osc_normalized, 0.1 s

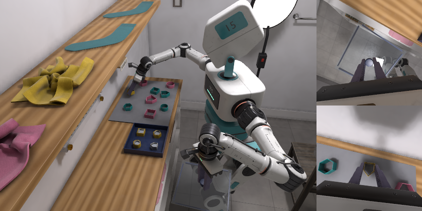R 551 -464 43, 48 -14 -87, -27 -96 0, 41. L 321 440 168, -1 0 -100, 25 -97 0, 29. Base. Camera 567 983 985, -12 -79 -60, -99 17 -3

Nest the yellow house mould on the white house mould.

[-0.011, 0.073, 0.065, 0.005, -0.005, -0.122, 0.42, 0.000, 0.000, 0.000, 0.000, 0.000, 0.000, 0.70, 0.000, 0.000, 0.000]
